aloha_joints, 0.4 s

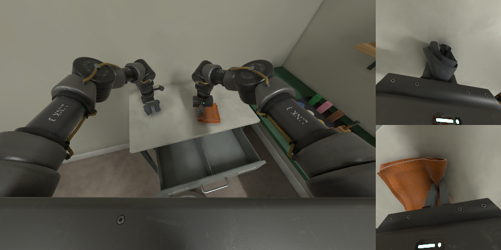R joints 87 -5 -121 43 -65 19 141, 639 -82 823, 1 0 -100, -3 100 0, 8. L joints 88 7 -128 44 -59 25 65, 668 223 817, 0 0 -100, -94 -35 0, 20. Torso joints 737. Base. Head 0 55. Camera 121 1 1422, 57 0 -82, 0 -100 0
[1.534, 0.129, -2.241, 0.768, -1.032, 0.439, 1.135, 0.19, 1.512, -0.089, -2.112, 0.752, -1.141, 0.334, 2.469, 0.07, 0.737, 0.000, 0.000, 0.000, 0.001, 0.959]

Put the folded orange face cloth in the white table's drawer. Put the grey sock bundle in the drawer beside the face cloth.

[1.561, 0.146, -2.222, 0.812, -1.051, 0.424, 1.146, 0.13, 1.544, -0.049, -2.082, 0.819, -1.166, 0.317, 2.479, 0.04, 0.737, 0.000, 0.000, 0.000, 0.000, 0.959]
